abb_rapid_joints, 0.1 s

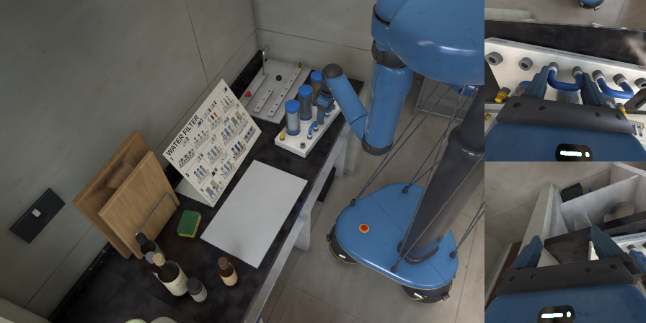R joints -26 -17 127 0 -92 0, 355 -82 868, 27 13 -95, -43 90 0, 94. L joints -6 -8 116 -3 -102 32, 396 195 841, 9 5 -99, -46 89 0, 61. Torso joints 705. Base. Camera -513 856 1988, 59 -17 -79, -44 -89 -13
T_ROB_R: MoveAbsJ [-25.9,-17.4,126.6,-0.1,-91.8,0.1], vmax, fine, tool0;
T_ROB_R: g_MoveTo 94.0;
T_ROB_L: MoveAbsJ [-6.0,-8.4,115.6,-3.3,-102.3,32.3], vmax, fine, tool0;
T_ROB_L: g_MoveTo 61.0;
Set_torso [705.0];
Set_base [0.0,0.0,0.0];

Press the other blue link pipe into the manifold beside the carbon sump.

T_ROB_R: MoveAbsJ [-25.9,-17.4,126.5,-0.1,-91.8,0.1], vmax, fine, tool0;
T_ROB_L: MoveAbsJ [-6.0,-8.5,115.4,-3.2,-102.1,32.3], vmax, fine, tool0;
T_ROB_L: g_MoveTo 75.0;
Set_base [0.0,0.1,0.0];
